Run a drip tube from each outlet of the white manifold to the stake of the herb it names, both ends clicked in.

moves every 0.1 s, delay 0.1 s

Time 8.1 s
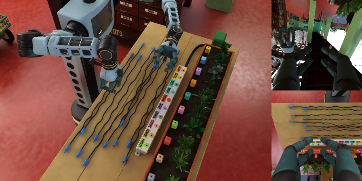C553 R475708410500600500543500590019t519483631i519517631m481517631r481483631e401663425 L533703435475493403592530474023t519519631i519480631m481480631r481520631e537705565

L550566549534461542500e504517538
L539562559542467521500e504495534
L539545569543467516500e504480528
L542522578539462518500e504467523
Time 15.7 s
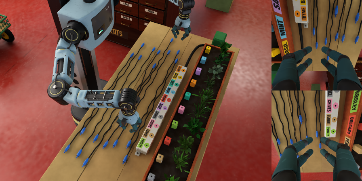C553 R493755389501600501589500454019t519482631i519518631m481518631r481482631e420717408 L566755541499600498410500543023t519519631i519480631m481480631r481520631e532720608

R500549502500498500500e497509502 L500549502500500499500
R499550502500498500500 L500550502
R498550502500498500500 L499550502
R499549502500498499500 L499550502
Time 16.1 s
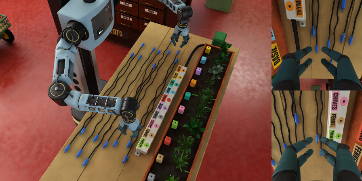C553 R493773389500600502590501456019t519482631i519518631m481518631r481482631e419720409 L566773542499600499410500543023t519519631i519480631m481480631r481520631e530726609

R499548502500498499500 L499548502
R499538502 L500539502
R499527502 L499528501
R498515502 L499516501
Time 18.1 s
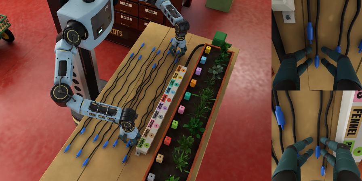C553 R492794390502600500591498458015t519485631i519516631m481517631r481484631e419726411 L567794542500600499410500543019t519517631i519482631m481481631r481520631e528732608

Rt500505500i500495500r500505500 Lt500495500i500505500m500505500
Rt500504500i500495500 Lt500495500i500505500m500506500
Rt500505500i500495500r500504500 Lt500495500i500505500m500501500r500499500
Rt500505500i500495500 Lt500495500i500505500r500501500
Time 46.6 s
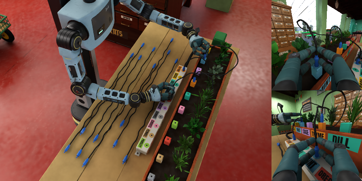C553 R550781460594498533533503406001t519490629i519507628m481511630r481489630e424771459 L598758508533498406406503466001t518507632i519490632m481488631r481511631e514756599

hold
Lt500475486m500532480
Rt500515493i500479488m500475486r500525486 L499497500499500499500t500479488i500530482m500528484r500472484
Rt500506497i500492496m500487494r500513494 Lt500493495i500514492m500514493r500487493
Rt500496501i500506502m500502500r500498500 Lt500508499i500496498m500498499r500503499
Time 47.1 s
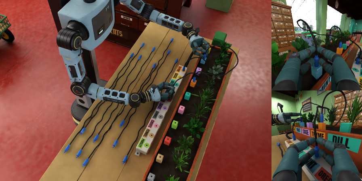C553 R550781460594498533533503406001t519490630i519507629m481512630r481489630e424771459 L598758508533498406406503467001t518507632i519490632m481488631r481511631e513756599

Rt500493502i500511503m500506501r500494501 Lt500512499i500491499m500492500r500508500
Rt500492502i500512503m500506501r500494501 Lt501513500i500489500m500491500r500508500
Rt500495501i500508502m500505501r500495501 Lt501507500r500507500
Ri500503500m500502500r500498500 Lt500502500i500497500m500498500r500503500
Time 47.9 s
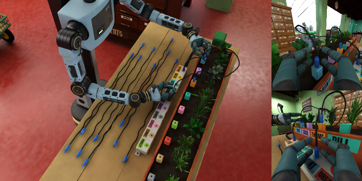C553 R550780460594497533533503406020t518482631i519518631m481518631r481482631e424771459 L598757508533497406406503466023t519520631i519480631m481480631r481520631e513756599

hold
R497500499 L498500502501500500500
R495499498499499500500 L497499505501501499500
R489498497498499500500e490498490 L494498514503503498500
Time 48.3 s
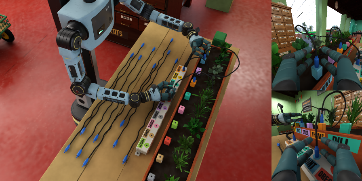C553 R550780460594497533533503406020t518482631i519518631m481518631r481482631e424771459 L598757508533497406406503466023t519519631i519480631m481480631r481520631e513756599

R482496495495498501500e484496486 L491496524505505496500
R478495493493498502500e479495483 L487494537508506495500
R477493492491498502500e479493482 L484493548510508494500
R479493493490497502500 L481492556511509494500
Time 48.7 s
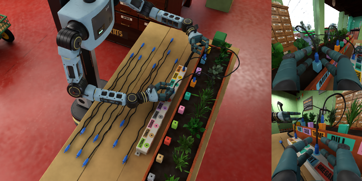C553 R545779458594500535535499406020t518482631i519518631m481518631r481482631e419770455 L595757515529501404405508471023t519519631i519480631m481480631r481520631e512754606

R481492494489497502500 L479491561511510493500e489475547
R482492494489497502500 L478491563511510493500
R482491494489497502500 L478491563511510493500
R482491493489497502500 L479493557512510493500
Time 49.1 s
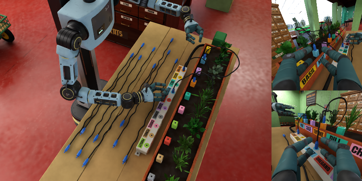C553 R538777456593507537538488408020t518482631i519518631m481518631r481482631e412767448 L588754535520512403403518482023t519519631i519480631m481480631r481520631e508746622

R482491492488497502500 L481495549513511492500
R482490491487496502500 L484500536514512491500
R481490489486496503500 L487504524515513491500
R480489488485496503500 L489508514516514491500
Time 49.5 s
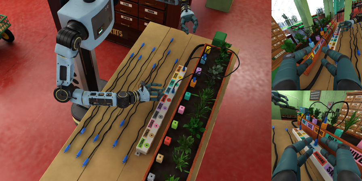C553 R532774453591515539541476412020t518482631i519518631m481518631r481482631e406762441 L582753553510526404404529498023t519519631i519480631m481480631r481520631e504737633

R480489487485496503500 L490509509517514490500
R480489487485495504500 L490511507517514490500
R480490486485495504500 L490511507517513490500
R479491486485496506500 L490511507517511492500
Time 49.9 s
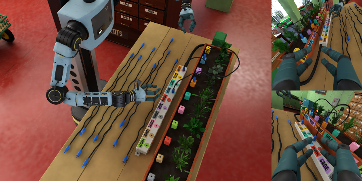C553 R526771449588525540547463420020t518482631i519518631m481518631r481482631e401754432 L578757557499543410409538519023t519519631i519480631m481480631r481520631e507732634

R478494486486496509500 L490511507518508494500
R477498486487496513500 L489511506518505496500
R477501485488496516500 L488511507518502497500
R477504485488497519500 L488511507518499498500
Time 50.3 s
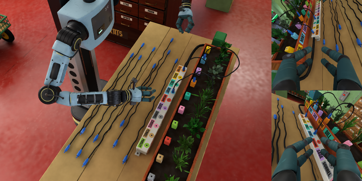C553 R519769444583540538554455429020t518482631i519518631m481518631r481482631e396743424 L575761559494561421415539537023t519519631i519480631m481480631r481520631e509728635

R477504484489497521500 L487512507518498499500
R476505484489497521500 L488511507518497500500
R476505483489497521500 L488511507518498500500
R476506484489497521500 L488511507519498500500
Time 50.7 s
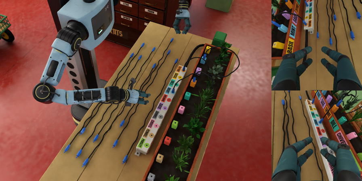C553 R511771438570563534567460438020t518482631i519518631m481518631r481482631e396731417 L571766562496577436415531543023t519519631i519480631m481480631r481520631e508721637

R476505484489497521500 L487512507519498500500
R476505484489497521500 L487511507519497499500
R476506484489497521500 L487512507518497499500
R476506484489497521500 L487512507518497499500
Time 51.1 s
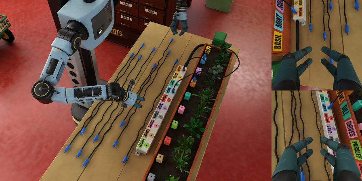C553 R502774433550582526578470445020t518482631i519518631m481518631r481482631e398724414 L567771565497589455414521546023t519519631i519480631m481480631r481520631e509719638

R477506485489498521500 L488512506518498500500
R476509485489497521500 L488514507518498500500
R475513484489497521500 L488518507518498499500
R474518484489497520500 L487521507518497499500
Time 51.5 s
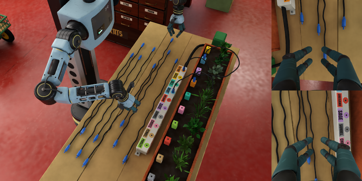C553 R494776427528595516585483451020t518482631i519518631m481518631r481482631e402725413 L563775567498597475413511547023t519519631i519480631m481480631r481520631e510721636

R475522485490497518500 L487524507516497499500
R479521487492498515500 L489521506513498500500
R485517491495499510500 L491516505509499500500
R491510495497499506500 L495509503
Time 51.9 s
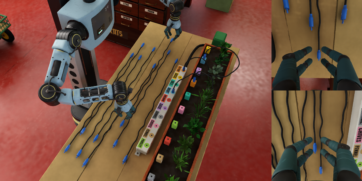C553 R486782421509599506589495455020t518482631i519518631m481518631r481482631e405728413 L559782570500600492411503546023t519519631i519480631m481480631r481520631e512726633

L497504502
L498502501501500500500
hold
R499500501
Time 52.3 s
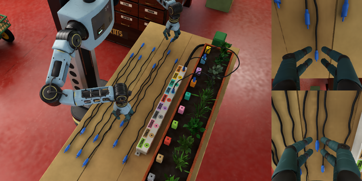C553 R483786419501600502590500456020t518482631i519518631m481518631r481482631e406729413 L558786571500600498411500545023t519519631i519480631m481480631r481520631e512727633

hold
R499503501 L500502500
R500513501500501500500 L500513500
R501523501500502501500 L500523501500499500500
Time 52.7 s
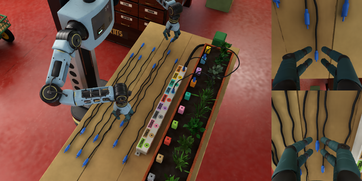C553 R483787419501600502590500456020t518482631i519518631m481518631r481482631e406729413 L558786571499600499411500546023t519519631i519480631m481480631r481520631e512727632

R500523502 L500524501
R499518501499501500500 L499517500
R498511501 L499511500
R499507501 L498507501
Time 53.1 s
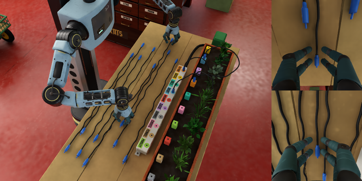C553 R483794419501600502589500454020t518482631i519518631m481518631r481482631e407732414 L558794571499600499411500545023t519519631i519480631m481480631r481520631e511730631

hold
hold
R499504500i500500501 L500502500
hold
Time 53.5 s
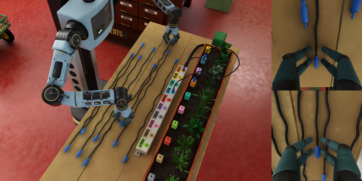C553 R483794419502600501589499454019t518482631i519517630m481518631r481482631e407732415 L558794571500600499411500545023t519519631i519480631m481480631r481519631e511730631

Ri500500502r500501500
Lm500501500
hold
R498504501i500501502 Lr500501501
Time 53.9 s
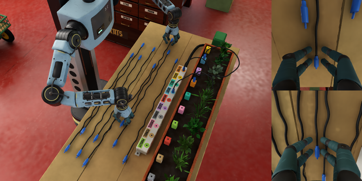C553 R484794419502600501589499454019t518482631i519517630m481518631r481483631e406732415 L558794571500600499411500545023t519519631i519480631m481480631r481519631e511731631

hold
Rt500506499i500496501m500496500r500505500 Lt500495500i500505500m500505500r500496500
hold
Rt500505500i500501500m500496500r500505500 Lt500495500
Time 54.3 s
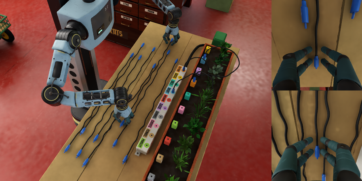C553 R483794419502600501589499454015t518485631i519516631m481516631r481485631e406732415 L558794571500600499411500545018t519517631i519482631m481482631r481519631e511731631

Rt500504500m500496500r500504500 Lt500495500i500504500m500505500r500495500
Rt500504500m500501500r500504500 Lt500495500i500504500
Rt500505500i500501500r500499500 Lt500495500i500504500m500505500r500496500
Rt500504500 Lt500495500i500504500m500505500r500495500
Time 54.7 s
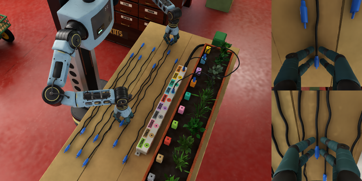C553 R483794420501600501589500454010t518490631i519517631m481515631r481487631e407732415 L558794571500600499411500545007t519511631i519487631m481486631r481516631e511731631

Rt500504500r500499500 Lt500495500i500504500m500505500
Rt500505500 Lt500495500i500505500m500501500r500498500
Lt500494500r500500499
Rt500505500r500499501 Lt500493499i500506499m500500499
